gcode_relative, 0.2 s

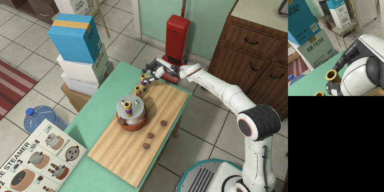R 775 -227 156, 54 64 -54, 76 -65 -1, 12, tips 21 42 176, 22 88 178, 9 62 97, -14 57 86, -30 57 77. Camera 356 289 1090, 32 -38 -87, -82 -57 -5

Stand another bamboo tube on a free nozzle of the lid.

G91 G1 X-10.7 Y10.3 Z43.6 A0.2 B-0.1 C3.9 S0.0
M100 (middle) 0.1 0.1 -2.6
M100 (ring) 0.2 0.4 -2.7
M100 (little) -0.5 0.8 -2.2
